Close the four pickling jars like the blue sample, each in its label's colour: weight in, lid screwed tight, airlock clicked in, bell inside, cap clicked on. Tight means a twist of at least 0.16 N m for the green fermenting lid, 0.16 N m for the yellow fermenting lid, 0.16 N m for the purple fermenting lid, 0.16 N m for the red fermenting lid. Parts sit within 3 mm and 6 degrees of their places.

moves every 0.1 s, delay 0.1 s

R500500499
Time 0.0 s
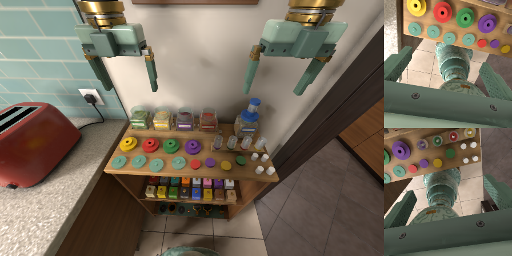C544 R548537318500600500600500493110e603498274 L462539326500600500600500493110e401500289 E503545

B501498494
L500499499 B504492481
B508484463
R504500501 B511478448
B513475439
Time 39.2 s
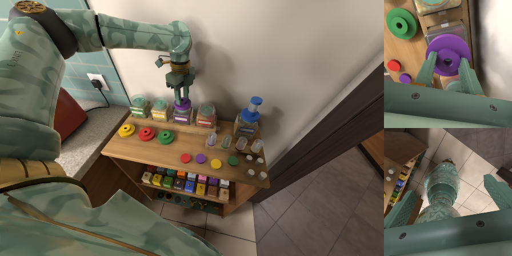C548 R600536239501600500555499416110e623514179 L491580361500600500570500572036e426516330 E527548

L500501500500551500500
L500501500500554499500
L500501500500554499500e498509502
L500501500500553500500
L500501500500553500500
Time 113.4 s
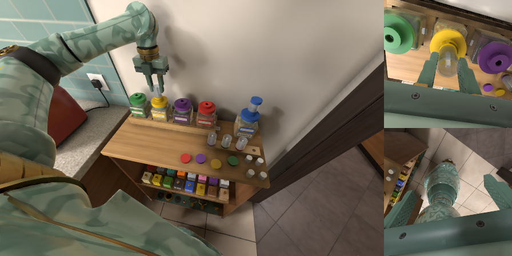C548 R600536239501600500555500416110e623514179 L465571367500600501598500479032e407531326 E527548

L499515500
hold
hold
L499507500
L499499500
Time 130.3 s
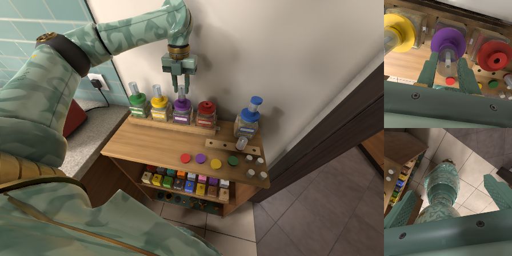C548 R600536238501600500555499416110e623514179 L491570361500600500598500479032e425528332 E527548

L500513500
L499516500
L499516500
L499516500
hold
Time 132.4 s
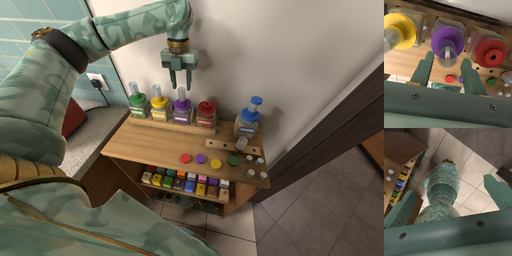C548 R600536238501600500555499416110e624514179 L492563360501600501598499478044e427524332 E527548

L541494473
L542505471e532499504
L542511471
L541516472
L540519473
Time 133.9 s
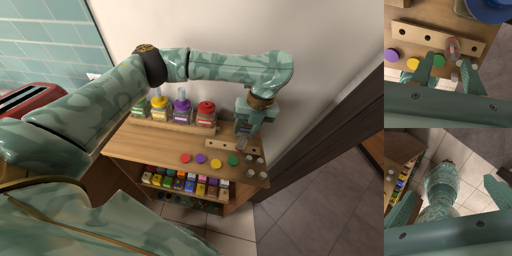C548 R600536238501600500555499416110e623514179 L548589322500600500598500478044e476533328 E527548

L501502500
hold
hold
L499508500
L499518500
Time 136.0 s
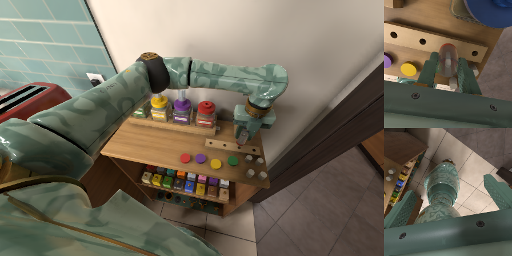C548 R600536238500600500555500416110e623514179 L547591323501600501598500478032e475535329 E527548

L472464528
L470466529e473484505
L469468530e472486504
L468470532e474487503
L468476532e474490502
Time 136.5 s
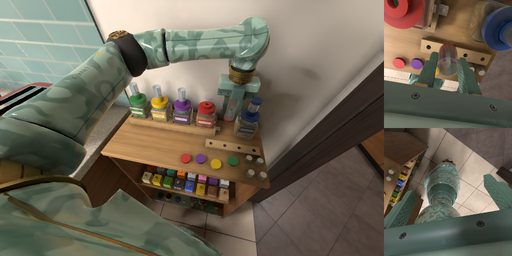C548 R600536239500600500555500416110e623514179 L531572340501600500598499478032e458524333 E527548

L468480532e478493502
L472489528
L477497523
L484502516
hold
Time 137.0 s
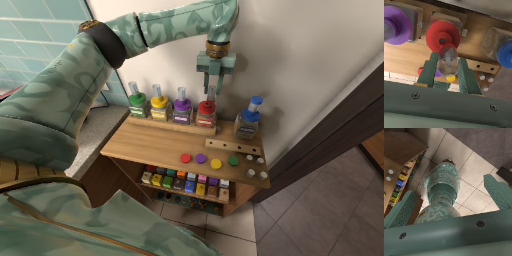C548 R600536238500600500555500416110e623514179 L517565354501600500598500478032e448523334 E527548

hold
hold
hold
L500503500
L500506500
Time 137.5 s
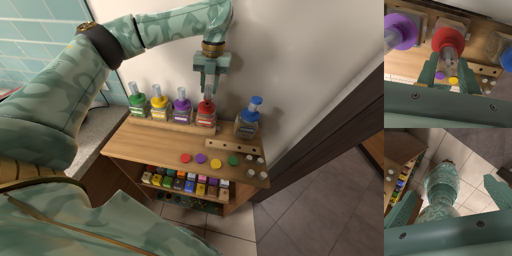C548 R600536238501600500555500416110e623514179 L516565355500600501598500478032e448523334 E527548

L500509499
L500510499
L499511500
L499512500
L500513500
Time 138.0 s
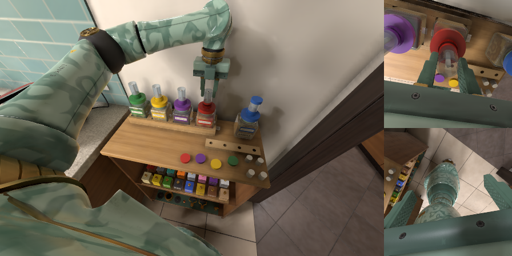C548 R600536238501600500555499416110e623514179 L516570355500600500598500478032e447526334 E527548

L500516500
L500517500
hold
hold
hold
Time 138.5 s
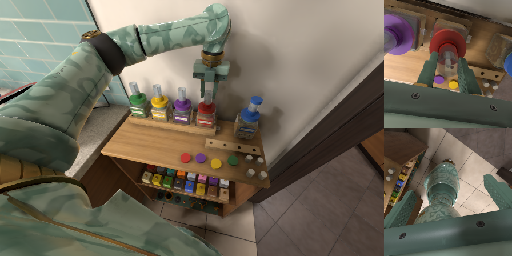C547 R600536238501600500555500416110e624514180 L517571356501600502598500478032e448527335 E527548

L499507500
L499499500
L500498500
L500497500
hold
hold
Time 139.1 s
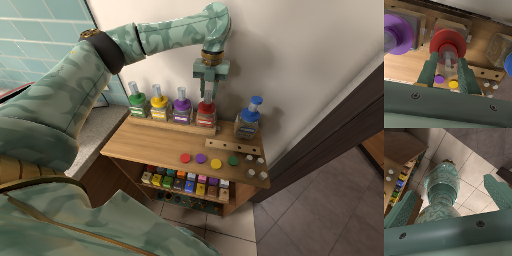C548 R600535238501600500555499416110e623514179 L516571355501600501598500478032e447526334 E527548

L500497500499499500510
hold
hold
hold
L499498500
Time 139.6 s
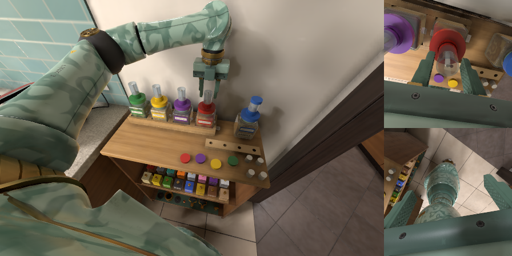C548 R600536238501600500555499416110e623514179 L516570355501600500598499479042e447526334 E527548

L499486500500498500500
L502473497500495500500
L514472485500493500500
L527480473500492501500
L534495465500491501500
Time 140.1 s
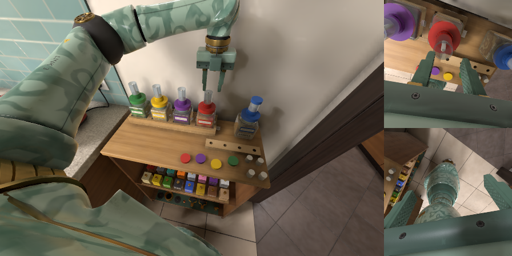C548 R600535238501600500555499416110e624514179 L520561351501600500599499487042e450519333 E527548

L536508463500490500500e529499496
L536517463500490499500
L535522465500489499500
L533527466500489500500
L532529467500489500500
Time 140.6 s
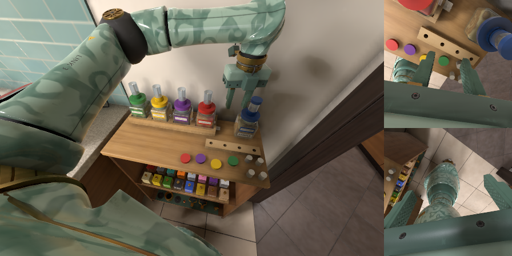C548 R600536238501600500555499416110e623514179 L540569331500600501600500508042e468518329 E527548

L530531468500490499500
L529533470500490499500
L529535470500490499500
L528536472500490499500
L525535474500491499500
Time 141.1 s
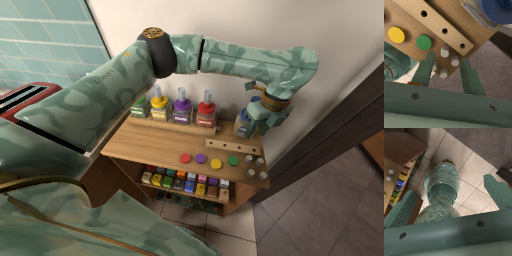C548 R600536238501600500555499416110e623514179 L556587314500600500596500527042e485526323 E527548

L522533477500491500500
L517529482500492499500
L512523488500494499500
L506513494
L501504499500499500500
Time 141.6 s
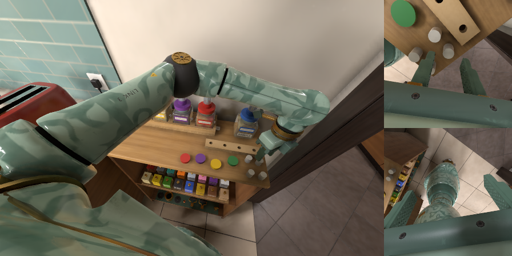C548 R600536238501600500555499416110e623514179 L564601306500600500592500538042e494533318 E527548

hold
hold
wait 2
L500499499500500499488
hold
L500500500500500500500
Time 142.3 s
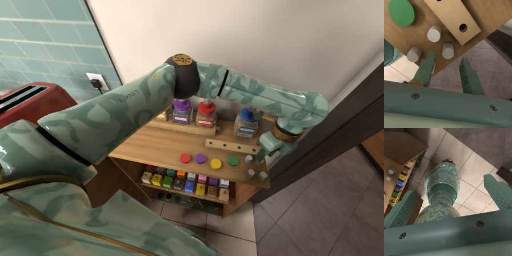C548 R600536238501600500555500416110e623514179 L564601306501600500592499538030e494533318 E527548

hold
L499505500
L499513499
L500517500
L500513500
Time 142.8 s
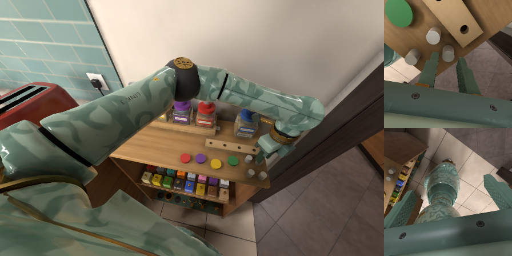C548 R600536238501600500555499416110e623514179 L564606306500600500592500538030e494536318 E527548

L500507500
L499503499
hold
hold
hold
L500499500500500500488
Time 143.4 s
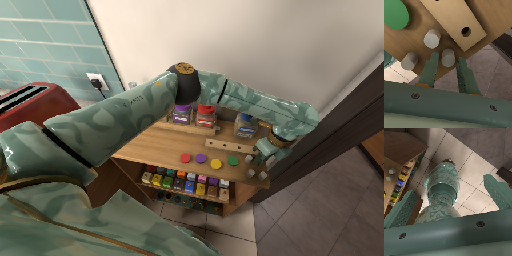C548 R600536238501600500555499416110e623514179 L564608306500600500592500538030e494537318 E527548

hold
hold
hold
L500496500500501500500
L500488500500503500500
L497479502500506500500
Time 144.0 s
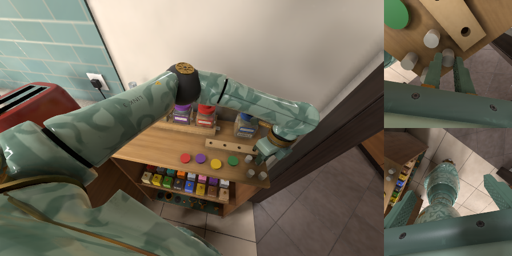C548 R600536238501600500555499416110e623514179 L564607306500600500593500538020e494537318 E527548

L493471505500507500500
L488467511500507500500
L482463518500508500500
L477462523500509500500
L474463525500509500500e471484514
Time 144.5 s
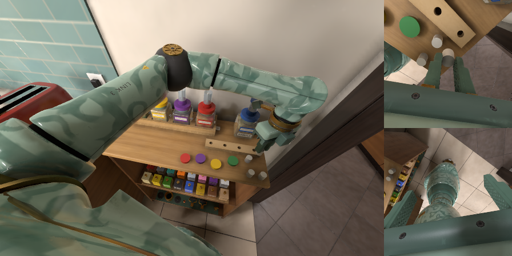C548 R600536238500600500555500416110e623514179 L558590312501600500597499524020e485526323 E527548

L473465526500509501500
L473466527500510501500
L472468528500510501500
L470470529500510501500
L469471530500510500500
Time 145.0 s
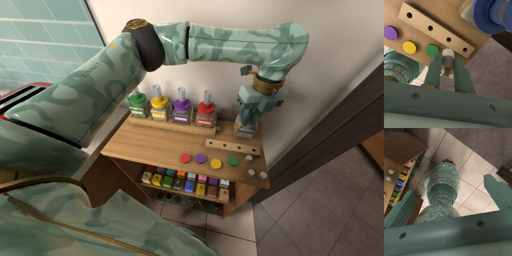C548 R600536238500600500555500416110e623514179 L544572326501600500600499507020e470519329 E527548

L469472530499509500500
L468475531500509501500
L468478533500509501500
L468481532500508500500
L468487531500508500500e479504504
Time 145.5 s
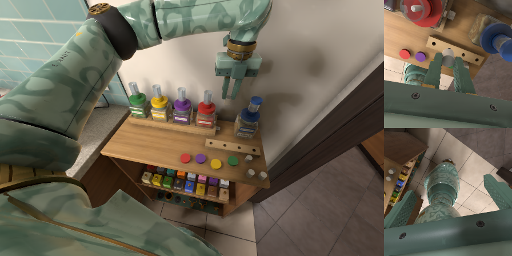C548 R600536238500600500555500416110e623514179 L529560342501600500600499491020e458515331 E527548

L471493527500507501500
L477500522500506501500
L485502515501504500500
L494501507501502500500
L499500501
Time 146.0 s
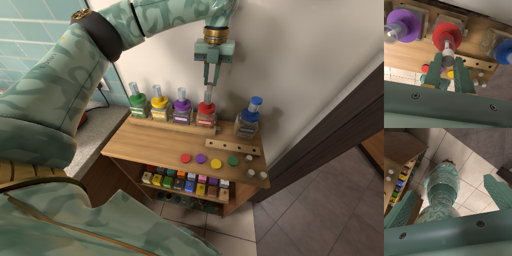C548 R600536239501600500555499416110e623514179 L516557355501600500598499479020e449518333 E527548

hold
hold
L500503499
L500507499
L500512499
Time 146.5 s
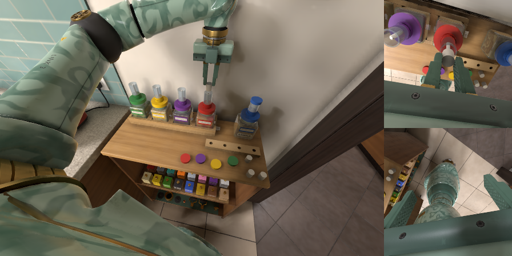C548 R600536239501600500555499416110e623514179 L516558355500600500598500479020e449518333 E527548

L500514500
L499514500
L499512500
L500507499
hold
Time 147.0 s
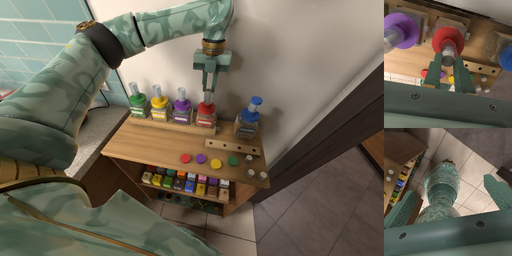C548 R600536239501600500555499416110e623514179 L516565355500600500598500479020e448522334 E527548

hold
hold
L499499500500500500510
hold
hold
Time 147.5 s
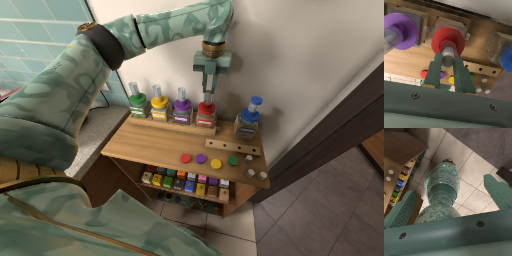C548 R600536239501600500555499416110e623514179 L516565355500600500598500479030e448523334 E527548

hold
L500499499
L500495499
L501490498
L506486492
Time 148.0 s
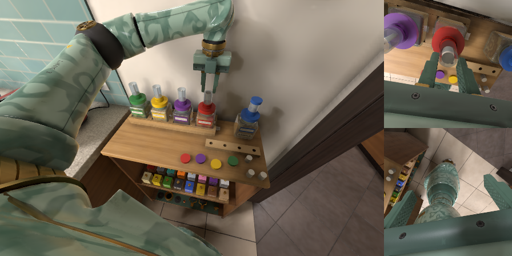C548 R600536239501600500555499416110e623514179 L516563355500600500598500479030e448522334 E527548

L513485484
L522492474
L528503467
L531514464
L531521463e526511499
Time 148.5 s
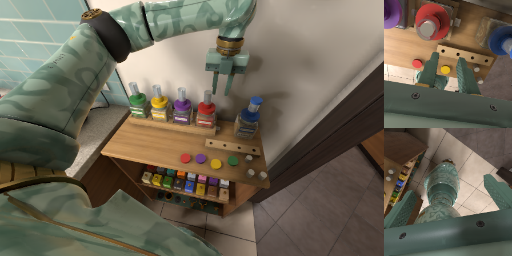C548 R600536239501600500555499416110e623514179 L528562341500600501598500479030e457518332 E527548

L529527464
L528530466
L527533468
L525535469
L524537470
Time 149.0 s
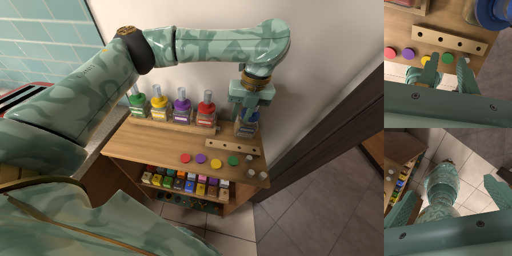C548 R600536238501600500555499416110e623514179 L541577325500600500598500479030e468524331 E527548

L524538471
L522537474
L519535477
L514530483
L509523488
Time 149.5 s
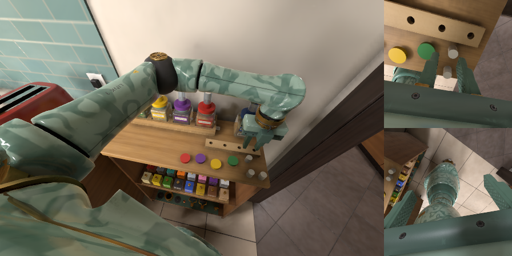C548 R600536238501600500555499416110e623514179 L553597311500600500598500479030e483537325 E527548

L505513494
hold
hold
hold
hold
L499509500e499510499
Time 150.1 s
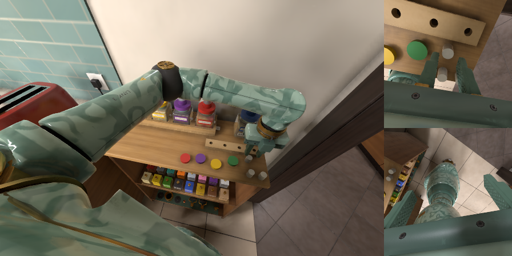C548 R600536238501600500555499416110e623514179 L555601309500600500598500479030e484539325 E527548

L499517500
L499517500
L500511499
L500505499
hold
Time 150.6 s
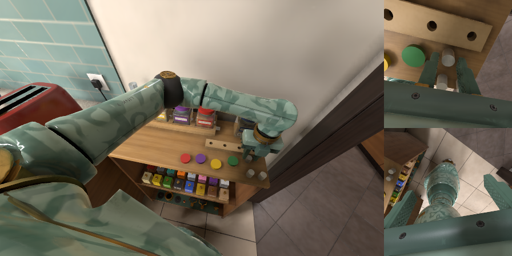C548 R600536239501600500555499416110e623514179 L555608309500600500598500479030e484545324 E527548

hold
hold
L500499500500500500488
hold
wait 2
L499496500
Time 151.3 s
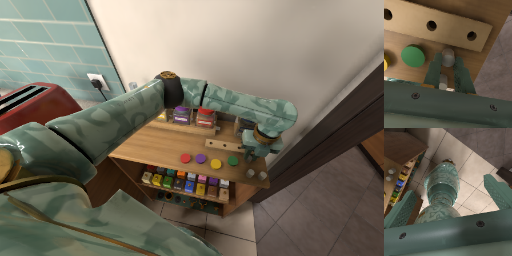C548 R600536239501600500555499416110e623514179 L555608309500600500598500479020e484545324 E527548

L499488500
L497479502
L493472505
L485468511
L477465517
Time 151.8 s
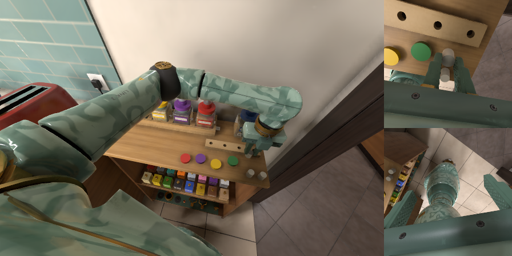C548 R600536239500600500555500416110e623514179 L552597312500600500598500479020e481537327 E527548

L472465522
L469465524
L468467525
L467469525e466486508
L466471526
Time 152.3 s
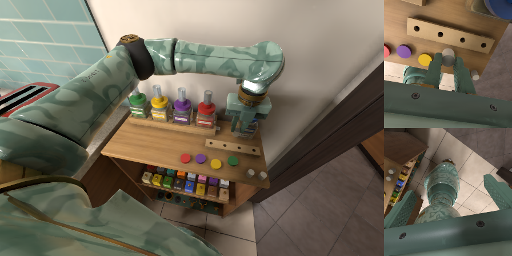C548 R600536239500600500555500416110e623514179 L536579324501600501598499479020e464526332 E527548

L465472527
L465472527
L464474527
L464476529
L463478529
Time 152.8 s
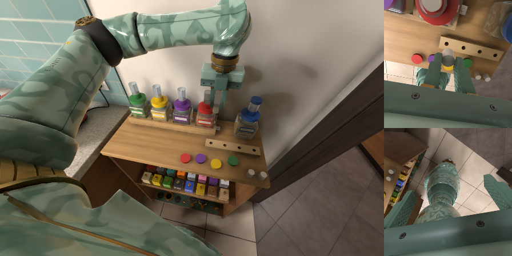C548 R600536238500600500555500416110e623514179 L518565339501600500598499479020e446519333 E527548

L462480529
L462483529
L463486529
L464491528e478503498
L468495525e482507498
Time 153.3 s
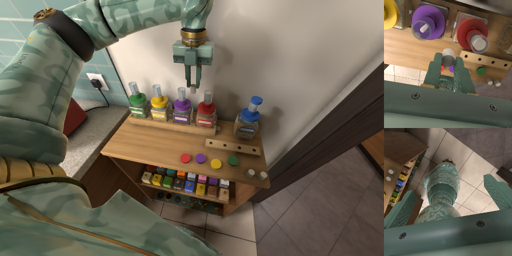C548 R600536238500600500555500416110e623514179 L498557355501600500598499479020e431518332 E527548

L474500520
L483503513
L493501505
hold
hold
